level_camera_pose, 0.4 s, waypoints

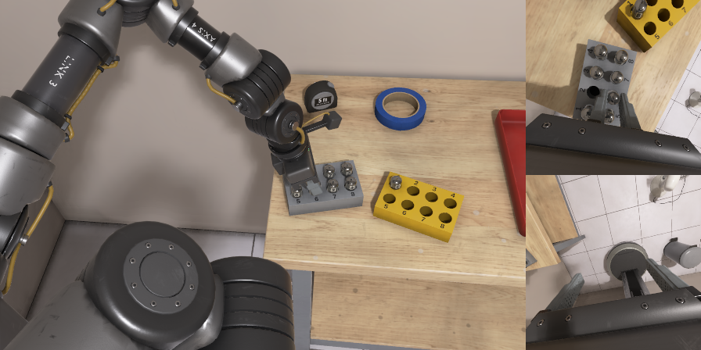R -36 553 135, 0 100 0, -12 0 -99, 110. L 50 819 601, 34 94 4, 12 0 -99, 21. Camera 882, -5 79 61, 100 6 0
R491638284500600500488500401110 L513705400534594504512500401021

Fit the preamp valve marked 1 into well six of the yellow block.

L516689399533594504512500401015
